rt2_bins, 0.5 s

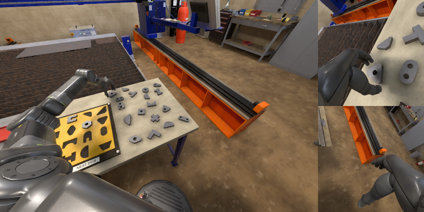R 332 -399 1062, 0 0 -100, 100 0 0, 96, tips 15 -12 123, 21 106 124, 4 106 125, -13 107 122, -28 104 102. L 533 580 894, 0 0 -100, -99 -15 0, 66, tips 15 -6 125, 24 -87 126, 7 -87 126, -10 -40 65, -22 -39 59. Base. Head 20 45. Camera 83 28 1391, 64 24 -73, 34 -94 -1

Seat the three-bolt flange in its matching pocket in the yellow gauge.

0 128 128 128 128 128 128 0 128 128 128 128 128 128 128 128 128 128 128 128 128 128 128 128 128 119 128 128 128 83 128 128 128 128 130 128 128 131 128 128 128 128 128 128 128 128 128 128 128 128
